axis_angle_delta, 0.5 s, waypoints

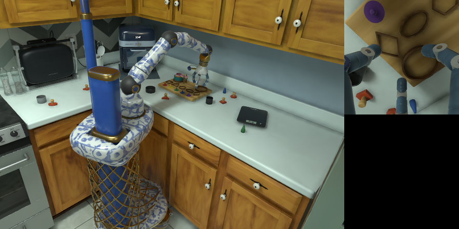R 566 -238 98, 6 15 -99, 100 1 7, 68, tips 0 -42 147, 36 21 146, -36 21 146. Base. Camera -1049 -700 795, 81 32 -50, 40 -92 4

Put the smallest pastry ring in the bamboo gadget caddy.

position: -7.8 -10.7 -2.5; rotation: -0.87 0.38 -0.30 10.0; thumb: 0.0 0.0 0.0; index: 0.0 0.0 0.0; middle: 0.1 0.0 0.0
base: 0.0 0.0 0.0
